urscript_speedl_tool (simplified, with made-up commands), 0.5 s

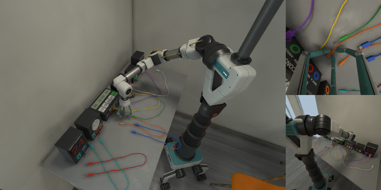R -105 999 715, -5 100 -1, 21 0 -98, 24, tips 0 -19 200, 16 9 200, -16 9 200. Base. Camera 1029, 3 73 68, 100 -4 0

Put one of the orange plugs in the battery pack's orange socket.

speedl(in_tool([0.002, 0.000, 0.023, 0.00, 0.00, 0.01]), a=5)
rq_move(219)
set_thumb([0.000, 0.000, 0.000])
set_index([0.000, 0.000, 0.000])
set_middle([0.000, 0.000, 0.000])
set_base([0.000, 0.000, 0.000])
